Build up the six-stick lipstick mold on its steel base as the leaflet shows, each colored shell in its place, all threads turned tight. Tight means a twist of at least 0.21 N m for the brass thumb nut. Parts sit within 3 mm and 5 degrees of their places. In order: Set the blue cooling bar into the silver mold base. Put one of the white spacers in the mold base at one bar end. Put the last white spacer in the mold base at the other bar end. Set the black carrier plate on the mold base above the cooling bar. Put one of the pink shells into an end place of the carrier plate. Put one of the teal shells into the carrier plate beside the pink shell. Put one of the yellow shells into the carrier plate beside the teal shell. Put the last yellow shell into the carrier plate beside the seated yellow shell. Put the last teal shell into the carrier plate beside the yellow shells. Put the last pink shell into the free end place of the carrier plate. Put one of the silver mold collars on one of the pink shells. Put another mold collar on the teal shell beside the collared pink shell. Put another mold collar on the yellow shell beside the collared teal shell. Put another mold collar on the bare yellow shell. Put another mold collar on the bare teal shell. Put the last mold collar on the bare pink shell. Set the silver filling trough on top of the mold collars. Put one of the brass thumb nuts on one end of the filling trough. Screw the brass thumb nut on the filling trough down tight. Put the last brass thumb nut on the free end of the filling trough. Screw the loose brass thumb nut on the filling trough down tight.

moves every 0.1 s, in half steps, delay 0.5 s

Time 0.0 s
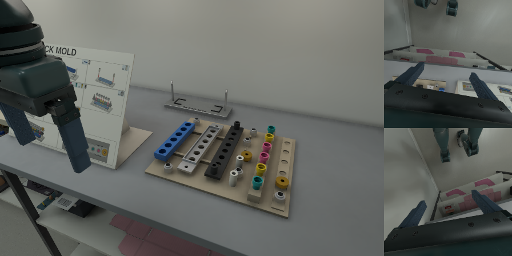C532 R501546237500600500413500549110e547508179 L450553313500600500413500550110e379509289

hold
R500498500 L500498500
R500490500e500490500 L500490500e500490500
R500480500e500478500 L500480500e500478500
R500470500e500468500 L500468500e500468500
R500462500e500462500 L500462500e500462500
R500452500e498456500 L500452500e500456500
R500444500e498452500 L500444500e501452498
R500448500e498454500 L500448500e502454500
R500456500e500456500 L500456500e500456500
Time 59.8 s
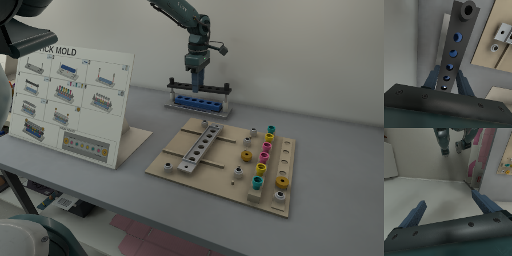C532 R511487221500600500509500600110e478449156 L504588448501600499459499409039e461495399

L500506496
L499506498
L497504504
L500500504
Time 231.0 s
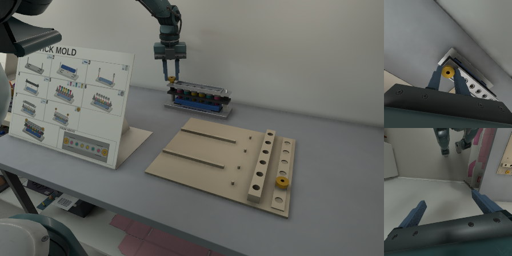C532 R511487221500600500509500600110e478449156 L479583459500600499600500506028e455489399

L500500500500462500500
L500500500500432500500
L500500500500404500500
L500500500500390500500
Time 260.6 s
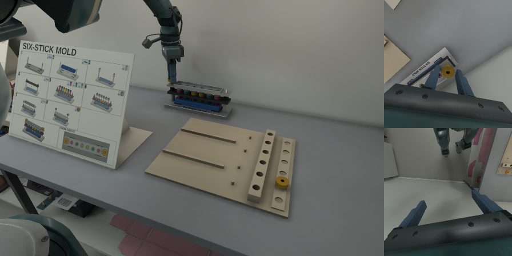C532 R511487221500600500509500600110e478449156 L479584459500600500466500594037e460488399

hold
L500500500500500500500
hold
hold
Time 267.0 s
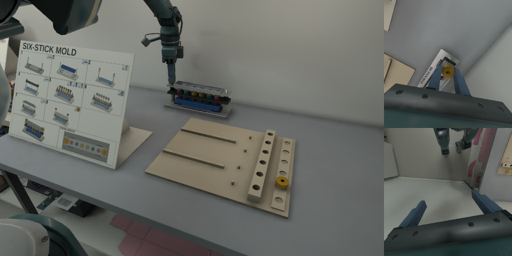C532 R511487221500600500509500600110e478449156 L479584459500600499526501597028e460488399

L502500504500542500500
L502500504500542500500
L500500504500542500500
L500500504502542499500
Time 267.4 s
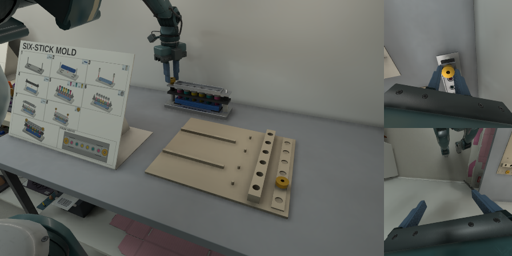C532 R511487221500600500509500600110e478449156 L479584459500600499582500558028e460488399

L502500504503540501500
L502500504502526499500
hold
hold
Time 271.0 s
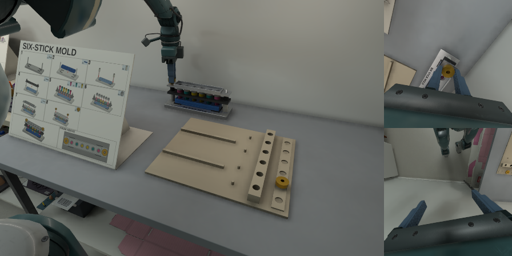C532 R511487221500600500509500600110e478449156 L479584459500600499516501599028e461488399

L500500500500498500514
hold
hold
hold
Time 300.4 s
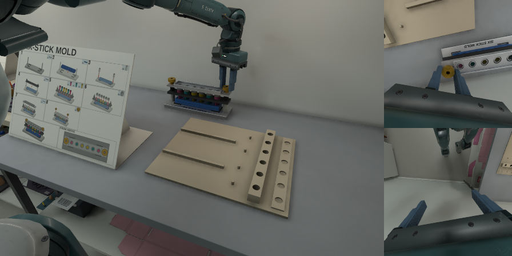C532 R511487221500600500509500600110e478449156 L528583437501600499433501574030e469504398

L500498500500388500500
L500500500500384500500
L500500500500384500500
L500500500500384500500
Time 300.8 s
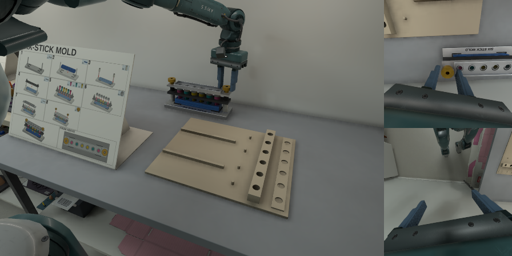C532 R511487221500600500509500600110e478449156 L528583437500600499419501559037e468503398

L502500499499384498500
L500500500499386498500
L500500500500384500500
L500500500500384500500
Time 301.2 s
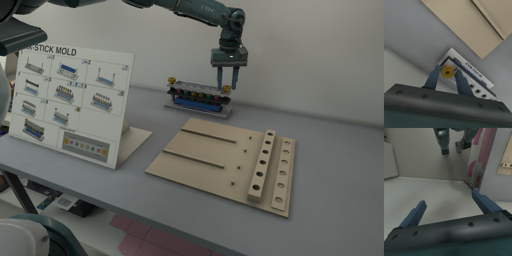C532 R511487221500600500509500600110e478449156 L528583437500600500401500484037e468503398

L500500500500386500500
L500500500500388500500
L500500500500408500500
L500500500500430500500
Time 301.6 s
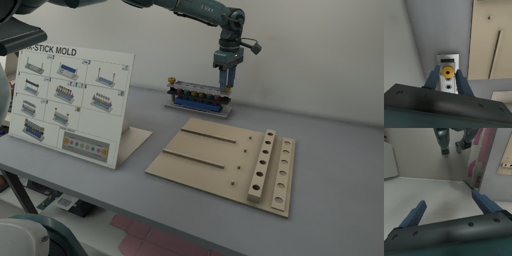C532 R511487221500600500509500600110e478449156 L528583437501600499444500417037e468503398

L500500500500462500500
hold
hold
hold
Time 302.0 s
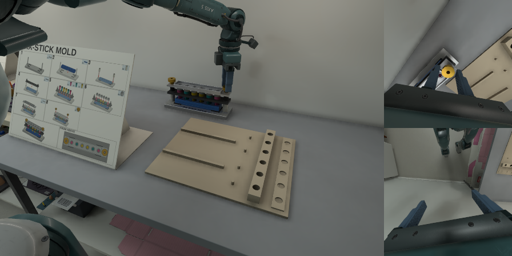C532 R511487221500600500509500600110e478449156 L528583437500600500527500404037e468503398

L500500500500504500479
L500500500500510500500
L500500500500522500500
L500500500500538500500
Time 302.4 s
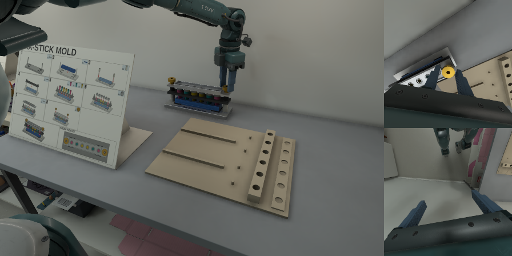C532 R511487221500600500509500600110e478449156 L528583437500600500543500410037e468503398

L500500500500568500500
L500500500500596500500
L500500500500612500500
L500500500500616500500
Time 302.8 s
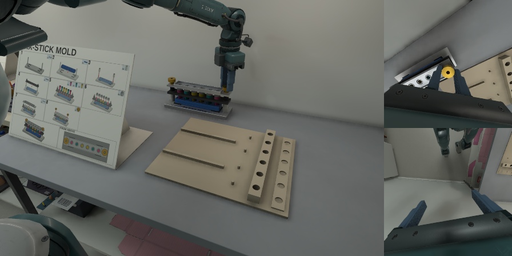C532 R511487221500600500509500600110e478449156 L528583437500600500538500408029e468503398

L500500500500614500500
L500500500500616500500
L500500500500616500500
L500500500500616500500
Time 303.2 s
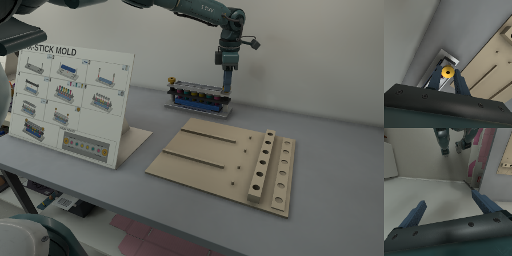C532 R511487221500600500509500600110e478449156 L528583437500600499475500403028e468503398

L500500500500614500500
L500500500500616500500
L500500500502616499500
L499500498502614499500
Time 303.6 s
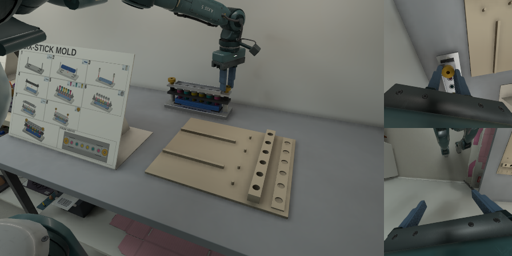C532 R511487221500600500509500600110e478449156 L528583437500600499412500452028e468504398

L499500498500592500500
L499500498500568500500
L497500499500538500500
hold
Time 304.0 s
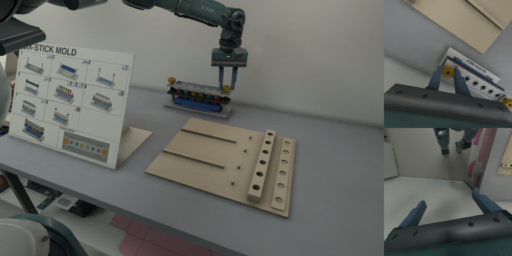C532 R511487221500600500509500600110e478449156 L528583437500600499402500521028e469504398

hold
hold
L497500499499496503510
L497500499499490503509
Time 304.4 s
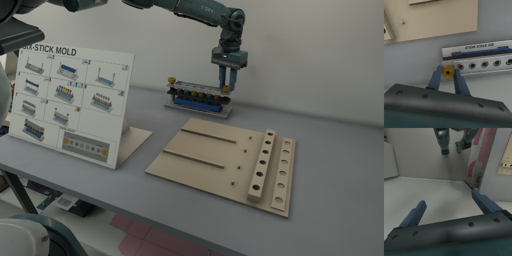C532 R512487221500600500509500600110e478449156 L528583437501600499431501573028e468504398

L500500500500478500500
L503500501502462499500
L501500502500432500500
L500500500499404498500
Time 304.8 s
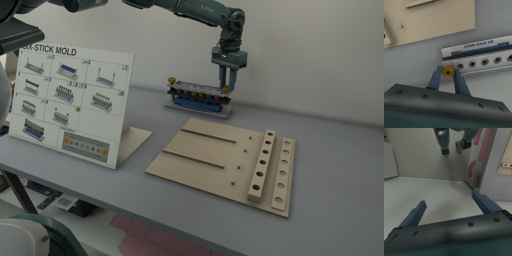C532 R512487221500600500509500600110e478449156 L528583437500600499433501574033e468504398

L500500500499388498500
L500500500500386500500
L502500499500384500500
L500500500500384500500
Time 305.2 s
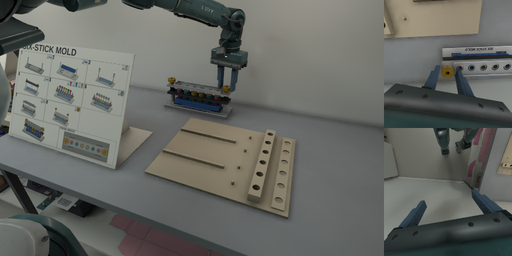C532 R511487221500600500509500600110e478449156 L528583437500600500415500553037e469504398

L500500500500384500500
L500500500500386500500
L500500500500386500500
L500500500500384500500
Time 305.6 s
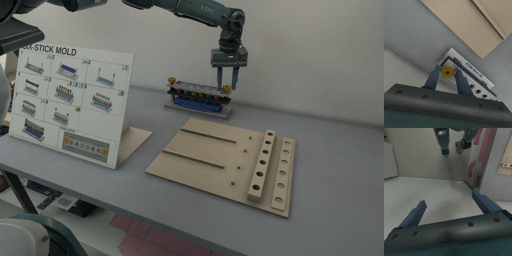C532 R511487221500600500509500600110e478449156 L528583437500600499401500485037e468504398

L500500500500384500500
L500500500500388500500
L500500500502408499500
L500500500502432499500
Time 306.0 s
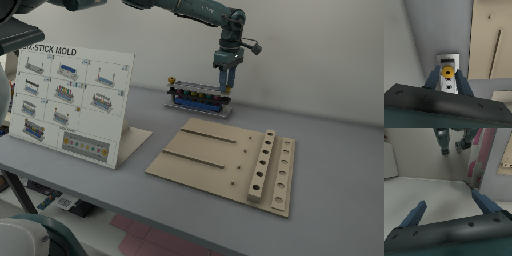C532 R511487221500600500509500600110e478449156 L528583437500600500444500417037e468504398

L500500500500462500500
hold
hold
hold
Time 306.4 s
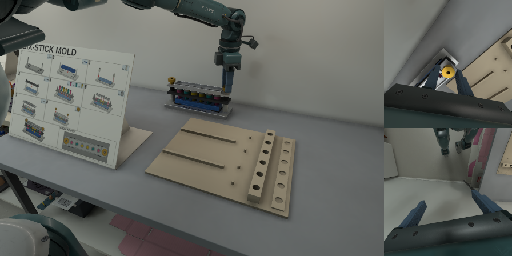C532 R511487221500600500509500600110e478449156 L528583437500600500520500402037e469504398

L500500500500504500480
L500500500500510500500
L500500500500522500500
L500500500500538500500
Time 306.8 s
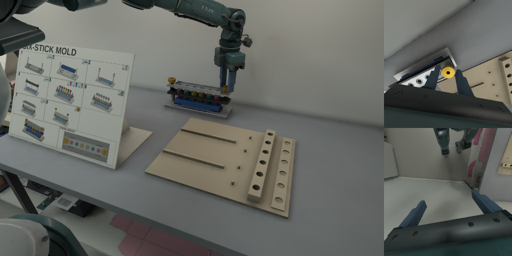C532 R511487221500600500509500600110e478449156 L528583437500600500542500409037e469504398

L500500500500568500500
L500500500500596500500
L500500500500610500500
L500500500500614500500
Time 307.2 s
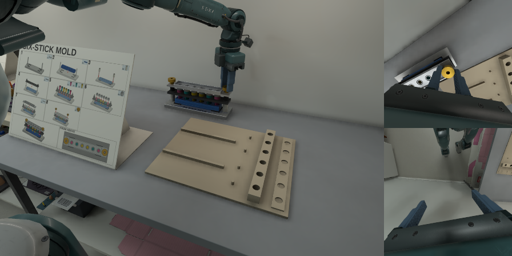C532 R511487221500600500509500600110e478449156 L528583437500600500538500407028e469504398

L500500500500614500500
L500500500500614500500
L500500500500614500500
L500500500500616500500
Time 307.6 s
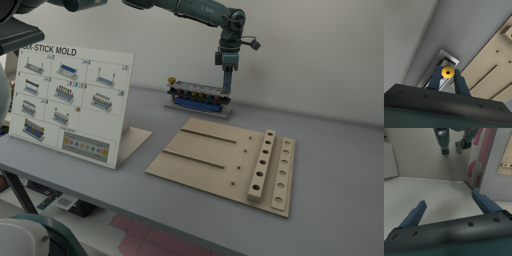C532 R511487221500600500509500600110e478449156 L528583437500600500485500401028e468504398

L500500500500616500500
L500500500500616500500
L500500500500614500500
L500500500500612500500
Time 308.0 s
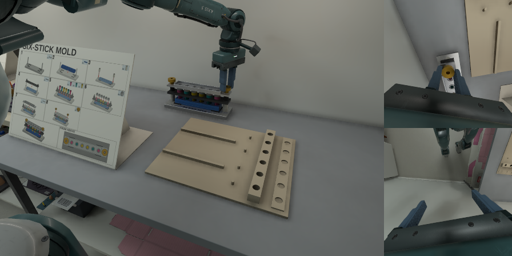C532 R511487221500600500509500600110e478449156 L528583437500600499418500443028e468504398

L500500500500594500500
L498500501500570500500
L498500501500538500500
hold
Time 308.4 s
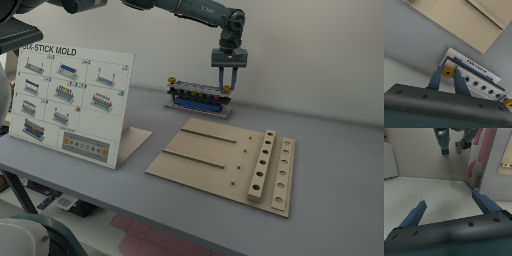C532 R511487221500600500509500600110e478449156 L528583437500600499402501521028e468504398

hold
hold
L500500500500496500510
L500500500500490500509
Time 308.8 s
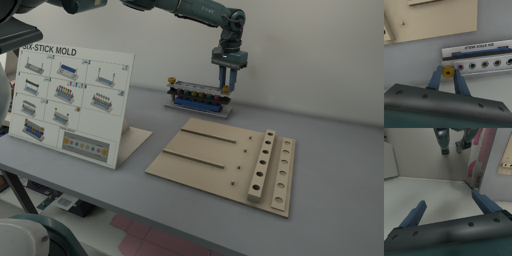C532 R512487221500600500509500600110e478449156 L528583437500600499432501573028e469505398

L498500501500478500500
L500500500500462500500
L500498500500432500500
L502500499500404500500
L500500500500390500500
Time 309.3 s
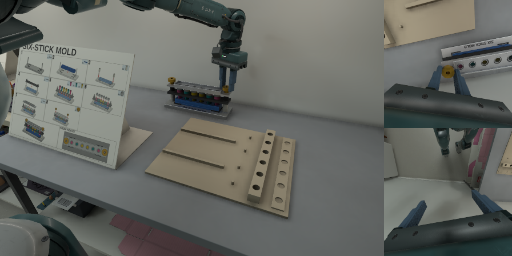C532 R512487221500600500509500600110e478449156 L528583437500600499433501574029e469505398

L500500500500386500500
L500500500500386500500
L500500500500384500500
L500500500500384500500
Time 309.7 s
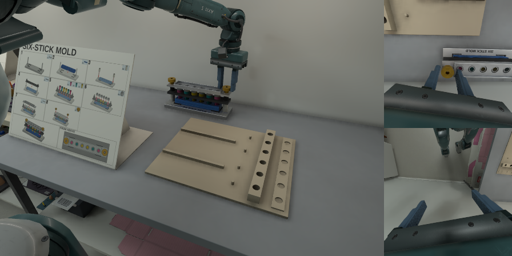C532 R511487221500600500509500600110e478449156 L528583437500600499414501552037e469504398

L500500500502386499500
L500500500502386499500
L500500500500384500500
L500500500499384498500
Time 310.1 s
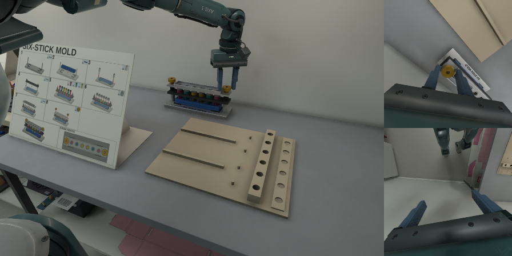C532 R511487221500600500509500600110e478449156 L528583437500600499403500475037e469504398

L502500499499388498500
L500500500500408500500
L500500500500432500500
L500500500500462500500
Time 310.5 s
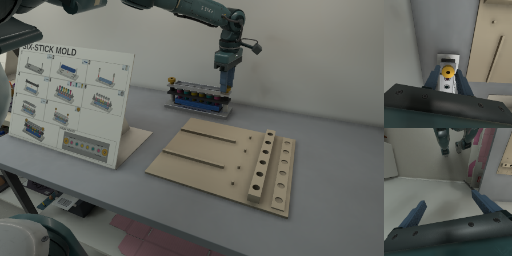C532 R511487221500600500509500600110e478449156 L528583437500600500452500412037e468504398

hold
hold
hold
L500500500500504500480
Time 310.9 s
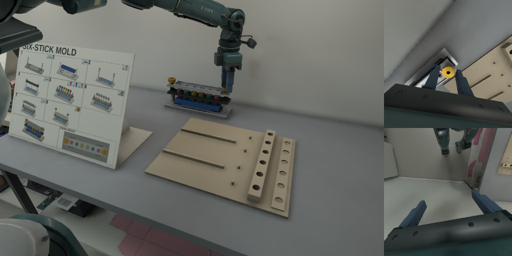C532 R511487221500600500509500600110e478449156 L528583437500600500532500405037e468504398

L500500500500510500500
L500500500500522500500
L500500500500538500500
L500500500500568500500
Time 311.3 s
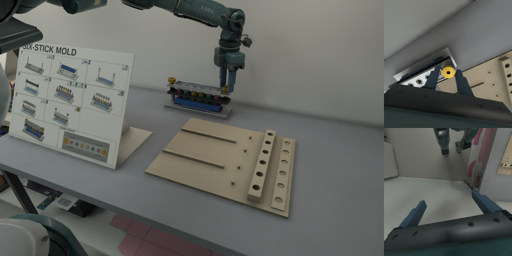C532 R511487221500600500509500600110e478449156 L528583437500600500542500409037e468504398

L500500500500596500500
L500500500500612500500
L500500500502614499500
L500500500502616499500
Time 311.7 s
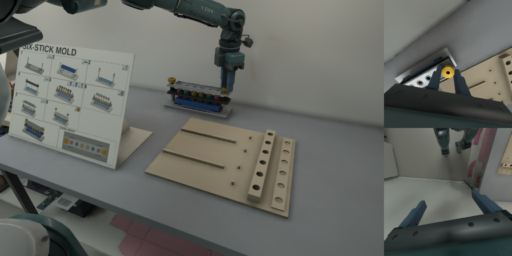C532 R511487221500600500509500600110e478449156 L528583437500600499535499406029e468504398

L500500500503616501500
L500500500503614501500
L500500500500614500500
L500500500500614500500
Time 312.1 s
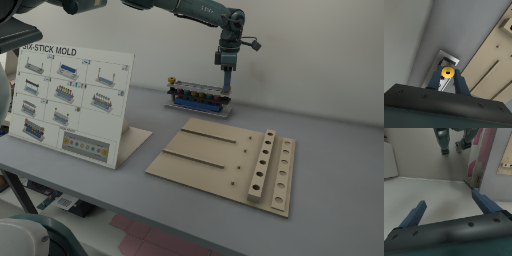C532 R511487221500600500509500600110e478449156 L528583437500600499466499406028e468504398

L500500500500616500500
L500500500500614500500
L500500500500612500500
L500500500500594500500
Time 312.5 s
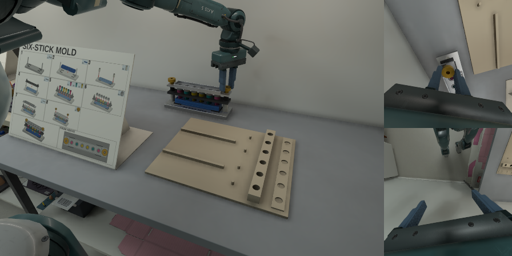C532 R512487221500600500509500600110e478449156 L528583437500600500408500461028e468504398

L498500501500568500500
L498500501500536500500
hold
L498500501500502500500
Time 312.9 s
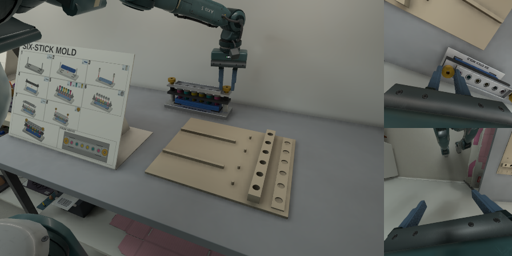C532 R511487221500600500509500600110e478449156 L528583437500600499405501531028e468505398

hold
L500500500500500500510
L498500501500496500509
L500500500500490500500
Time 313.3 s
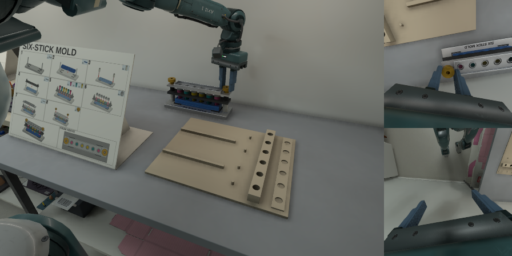C532 R512487221500600500509500600110e478449156 L528583437500600499432501574028e468505398

L500500500500478500500
L502500499500462500500
L500500500500432500500
L500500500500404500500
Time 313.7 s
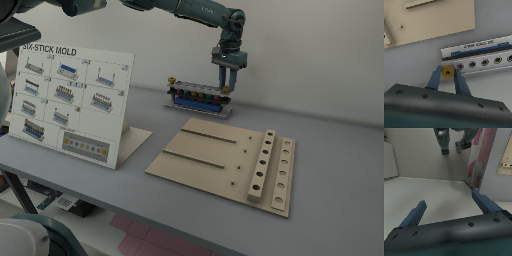C532 R512487221500600500509500600110e478449156 L528583437500600499433501575035e468505398

L500500500500390500500
L500500500500386500500
L500500500500384500500
L500500500500384500500
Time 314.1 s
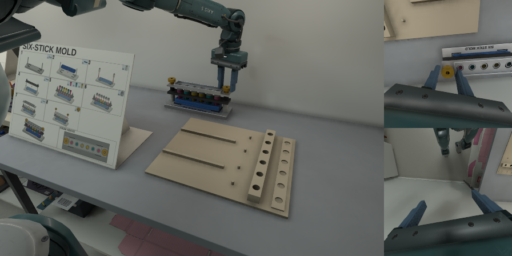C532 R511487221500600500509500600110e478449156 L528583437500600499419501559037e468505398

L500500500500384500500
L500500500500384500500
L500500500502386499500
L500500500502386499500
